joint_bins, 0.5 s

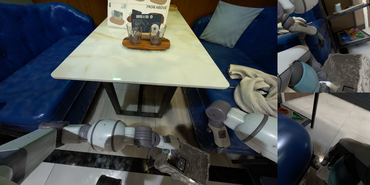R joints 92 63 -74 115 67 -106 -141, 575 -397 336, 23 -17 -96, -93 -33 -16, 62, tips 21 17 153, 30 99 155, 6 99 155. L joints 71 35 -75 127 -152 47 -158, 439 -149 331, -11 -29 -95, -45 87 -22, 0, tips 21 -45 154, 30 -62 155, 7 -58 153. Torso joints 60. Base. Camera 329 19 971, 59 16 -79, 26 -97 0

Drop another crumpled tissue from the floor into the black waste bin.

128 128 128 128 128 128 128 134 128 128 128 128 128 128 128 128 128 135 89 119 103 126 135 126 0 128 128 128 128 128 128 128 128 128 128 128 128 128
